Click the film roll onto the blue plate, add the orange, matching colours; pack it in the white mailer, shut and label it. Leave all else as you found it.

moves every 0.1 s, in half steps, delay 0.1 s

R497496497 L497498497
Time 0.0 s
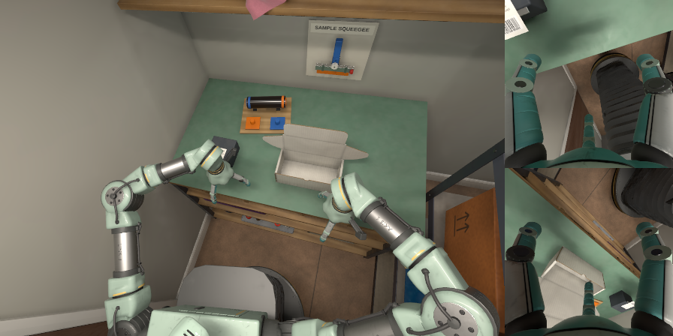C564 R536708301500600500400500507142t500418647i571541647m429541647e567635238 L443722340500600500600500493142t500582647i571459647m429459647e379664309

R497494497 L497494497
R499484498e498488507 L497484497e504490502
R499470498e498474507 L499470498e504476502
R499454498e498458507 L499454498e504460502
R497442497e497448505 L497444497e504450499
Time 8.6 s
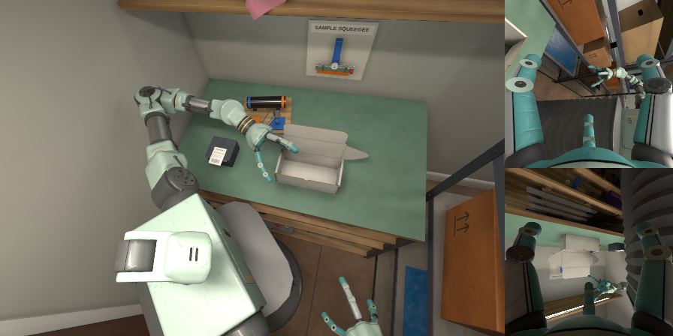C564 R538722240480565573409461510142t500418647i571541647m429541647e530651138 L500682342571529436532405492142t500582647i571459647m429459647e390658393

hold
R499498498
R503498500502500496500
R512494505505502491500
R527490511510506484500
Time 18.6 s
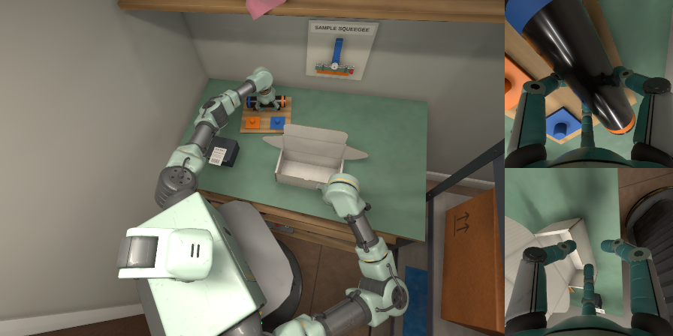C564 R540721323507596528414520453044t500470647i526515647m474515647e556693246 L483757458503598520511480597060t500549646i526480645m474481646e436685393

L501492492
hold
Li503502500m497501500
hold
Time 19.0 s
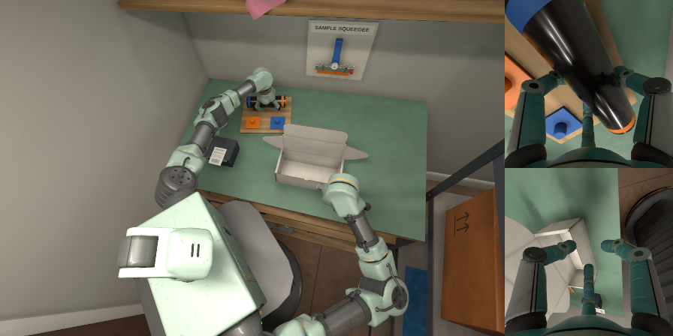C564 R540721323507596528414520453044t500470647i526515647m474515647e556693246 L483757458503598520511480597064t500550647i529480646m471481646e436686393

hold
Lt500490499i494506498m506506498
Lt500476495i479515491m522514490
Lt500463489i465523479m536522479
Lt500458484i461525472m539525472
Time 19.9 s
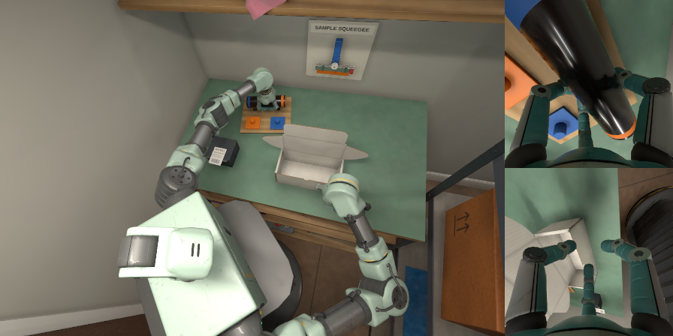C564 R540721323507596528414520453044t500470647i526515647m474515647e556693245 L483757458503598520511480597042t500546646i510482640m490482640e436686393

L498486494
L496470493
L497456490
L495444488
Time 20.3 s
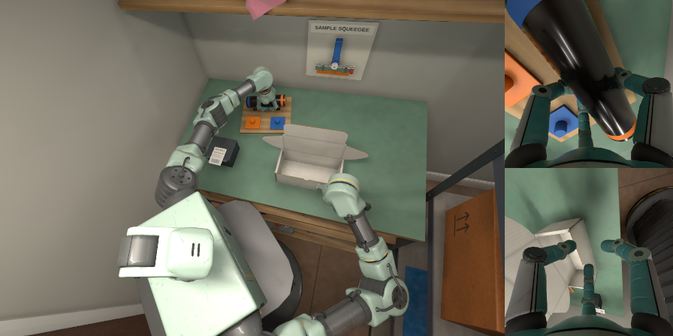C564 R540721323507596528414520453044t500470647i526515647m474515647e556693245 L483755458502598520511480597042t500546646i510482641m490482640e435685394

L497442487
L495440488
L498448488
hold
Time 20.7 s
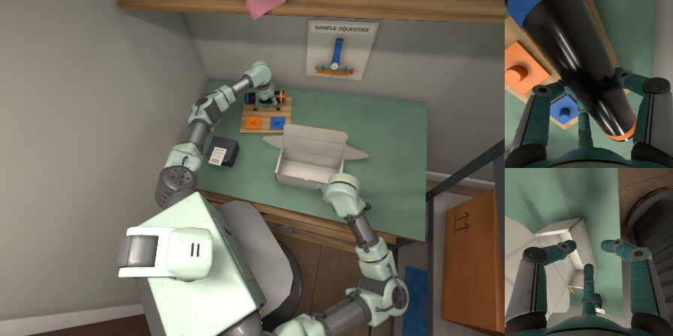C564 R540721323507596528414520453044t500470647i526515647m474515647e556693245 L483746456503598520511480597042t500546646i510482641m490482640e430682395

hold
L497490497
hold
hold
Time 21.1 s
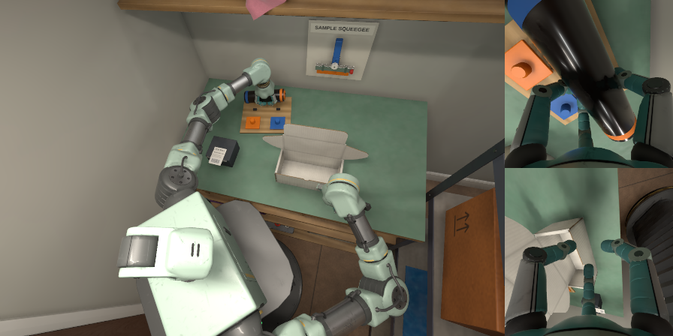C564 R540721323507596528414520453044t500470647i526515647m474515647e556693245 L483744456503598520511480597042t500546646i510482641m490482640e429681396

L500482497499502493500
L502472499497504484500
L506458501494508471500
L507450499491512461500
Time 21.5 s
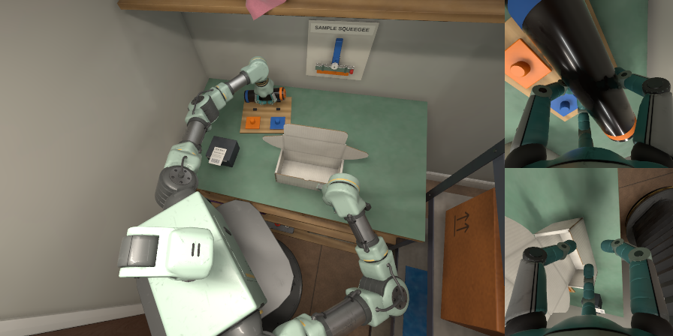C564 R540721323507596528414520453044t500470647i526515647m474515647e556693245 L483742456509598518511481597042t500546646i510482641m490482640e427680396

L510440500488514448500
L512436495486516439500
L512434490486514433500
L513438481485514432500
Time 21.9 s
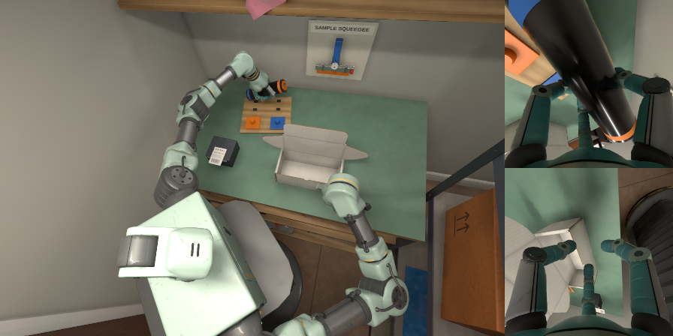C564 R540721323507596528414520453044t500470647i526515647m474515647e556693245 L486733456540591508515485598042t500546646i510482641m491482640e419678396

L514446473485512432500
L515456464484512430500
L516466453482510432500
L517474442479508431500e482570468
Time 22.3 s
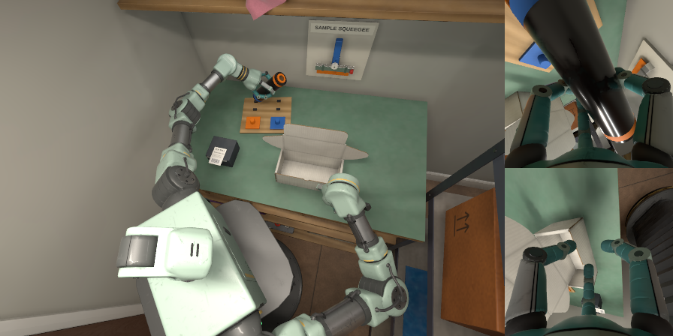C564 R540721323507596528414520453044t500470647i526515647m474515647e556693245 L490724451577563494517488598042t500546646i510482641m492482640e408683393

L517484429478508433500e494598453
L515494420478506435500e508618441
L512502420477506441500e522618432
L510506424478504451500e532606435
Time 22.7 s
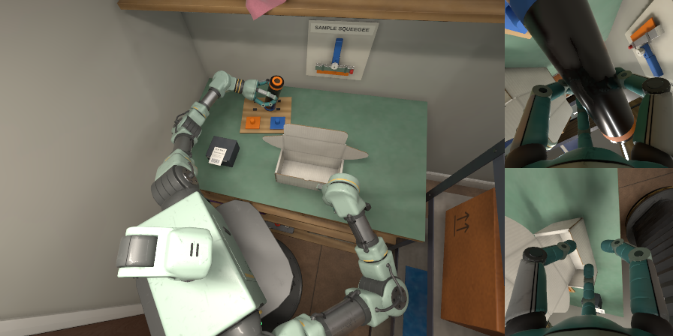C564 R540721323507596528414520453044t500470647i526515647m474515647e556693245 L494723438595528485517496598042t500546646i510482641m493482640e406702383

L507508437482504463500e535584445
L505506449487502475500e532560458
L501502470494502487500e524532475
L500496484e516512492
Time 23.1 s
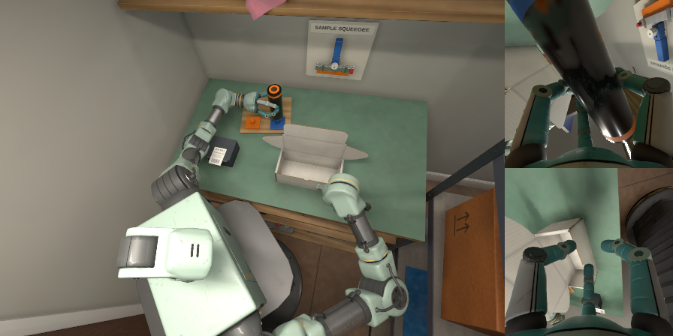C564 R540721323507596528414520453044t500470647i526515647m474515647e556693245 L495724429598509481518501598042t500546646i510482641m493482640e410713376

Le510500502
hold
hold
L499496496498500501500
L499500496495500504500i478525479m518526482
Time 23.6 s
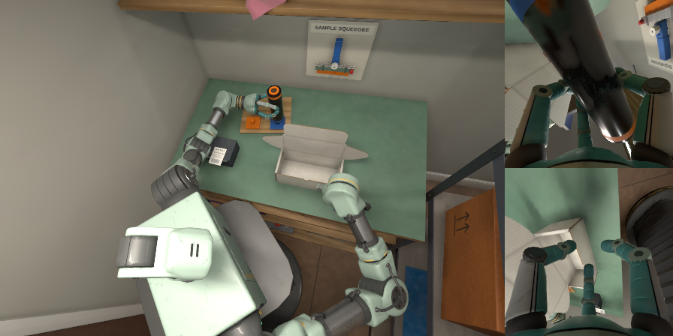C564 R540721323507596528414520453044t500470647i526515647m474515647e556693246 L495724428598508481519502598041t500546646i510482641m493482640e411715374

L499508496e516504500
L499514496e523508496
L499520496e530510496
L499524496e529508497
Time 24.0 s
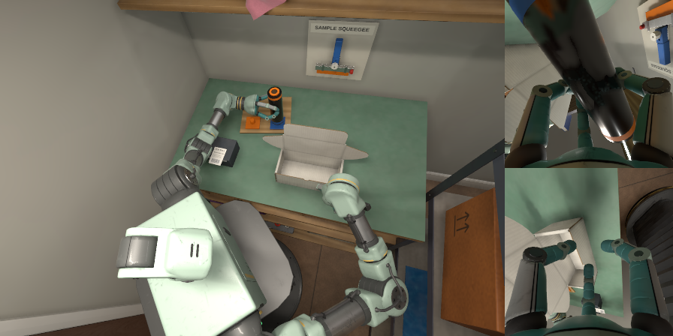C564 R540721323507596528414520453044t500470647i526515647m474515647e556693246 L495727428598509481519505598041t500546646i510482641m493482640e412715374

L499528496e532508497
L499530496
L499528496
L497534497500500503500
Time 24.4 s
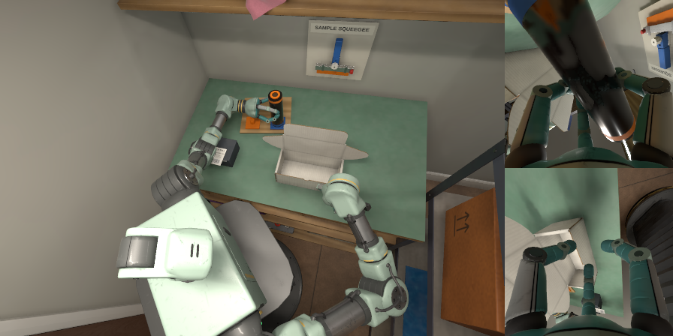C564 R540721323507596528414520453044t500470647i526515647m474515647e556693246 L495732428598508481519504598041t500546646i509482641m492482640e417717372

L499544496
L498550494i482525482m519526481
L498548491i483525482m520524481
L495540491e515506496
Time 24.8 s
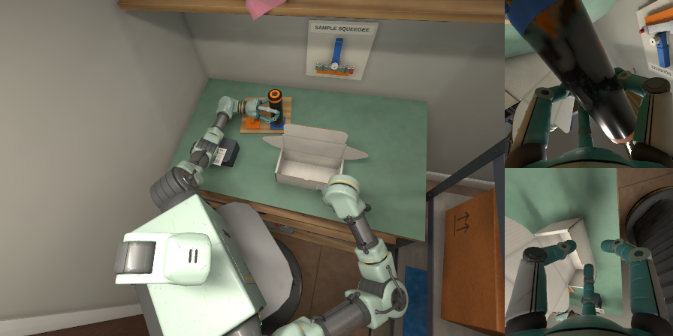C564 R540720322507596528414520453044t500470647i526515647m474515647e555693246 L496734429598507482518501598039t500544646i503481638m491483640e420716374

L495520494e511508494
L495500494
L493476495
L493456495
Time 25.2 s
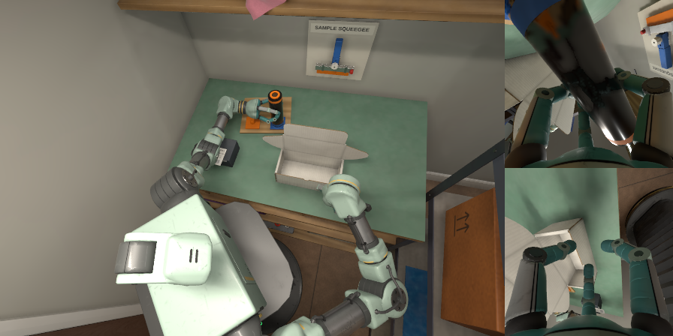C564 R540721323507596528414520453044t500470647i526515647m474515647e555693246 L496733428598509481519501598039t500544645i503482638m492483640e421717373

L495440494
L496434493
L498452491
hold
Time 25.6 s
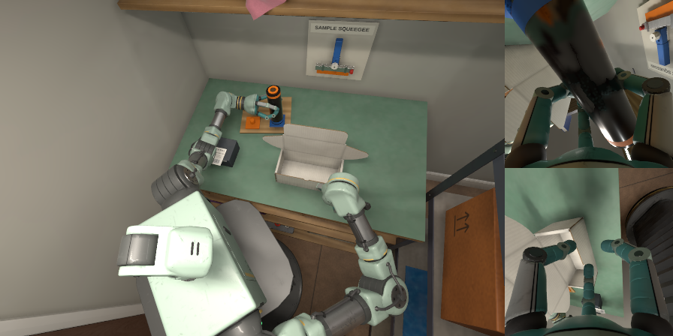C564 R540721323507596528414520453044t500470647i526515647m474515647e556693246 L495725428598510481519505598038t500544645i504482639m493483640e417718372

hold
hold
L500494497
hold
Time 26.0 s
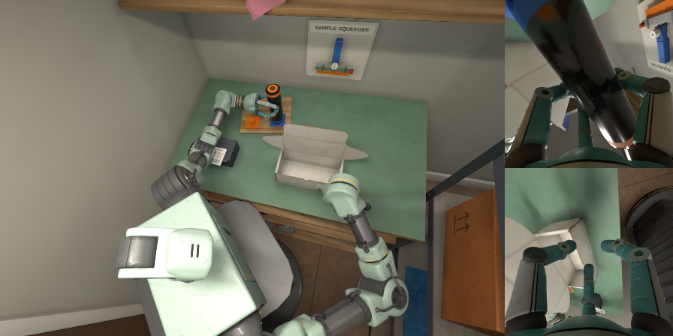C564 R540721323507596528414520453044t500470647i526515647m474515647e556693246 L495724428598510481519505598038t500544645i504482639m493483640e416718372

hold
hold
hold
hold
hold
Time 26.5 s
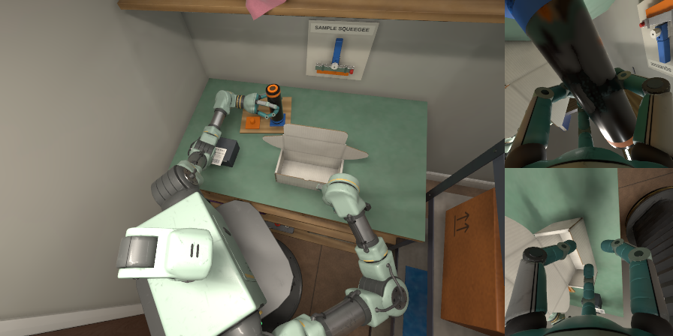C564 R540721323507596528414520453044t500470647i526515647m474515647e556693246 L495724428598509481519505598038t500544645i504482639m493483640e416718372

hold
L496486495505500509500
L494478492510500518500
L491468489516500528500
L489460486520500540500
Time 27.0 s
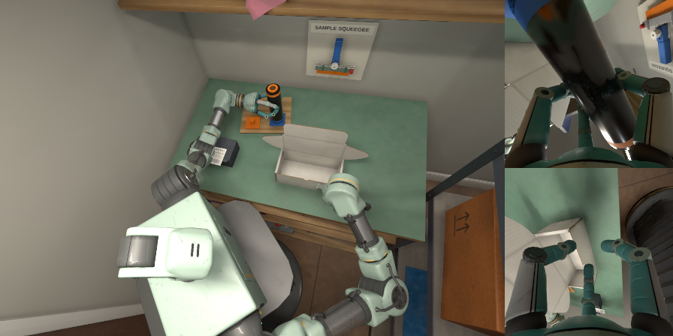C564 R540721323507596528414520453044t500470647i526515647m474515647e556693246 L495723428597514481519504598038t500544645i504482639m493483640e415717372

L484450484527500551500
L483444483530500558500
L483444483535502562500
L483446483537504563500
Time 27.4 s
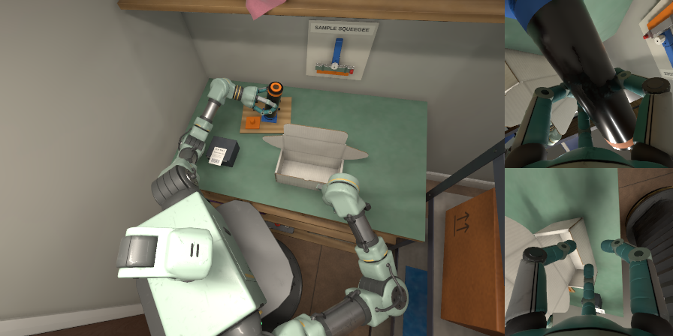C564 R540721323507596528414520453044t500470647i526515647m474515647e556693246 L493717426589543485519496598038t500544645i504482639m493483640e405710376

L483446483537506563500
L483448483538506562500e490388560
L482452484538506562500
L480456485540508561500
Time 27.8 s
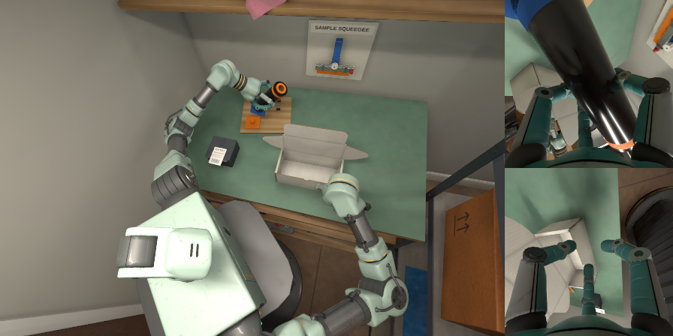C564 R540721323507596528414520453044t500470647i526515647m474515647e556693245 L490710424566575496526483595039t500544645i504482639m493483640e399692387

L477458488541510559500
L475462489541512559500
L474466490543514558500
L477470491543516558500
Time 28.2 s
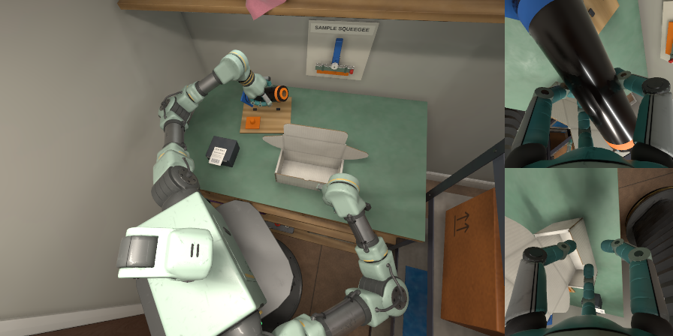C564 R540721323507596528414520453044t500470647i526515647m474515647e556693246 L485705423535593513539472588039t500544645i504481639m493483640e402675394

L478474495544518557500
L479480497546520555500
L476486499546520553500
L474494500548522551500e529470510
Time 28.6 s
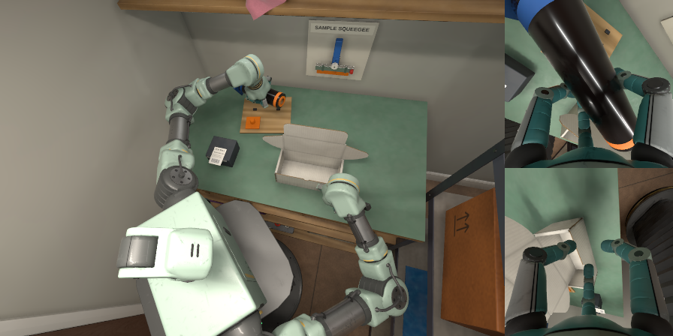C564 R540721323507596528414520453044t500470647i526515647m474515647e556693246 L480701423502592539560468573039t500544645i504481639m493483640e413669398

L471502503549524550500e522468508
L468510506549526550500e515478506
L465518508550526547500e508502501
L465528511550528544500e502524496
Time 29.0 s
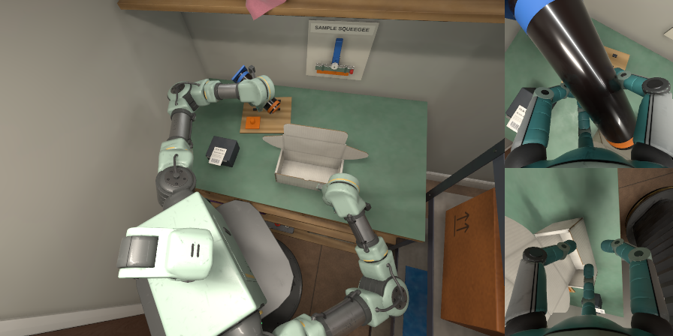C564 R540721323507596528414520453044t500470647i526515647m474515647e556693246 L475702425485577562577470556039t500544645i504482639m493483640e415664399

L466536515551530543500
L464546519553530539500
L461552522553530536500
L462558523555530532500
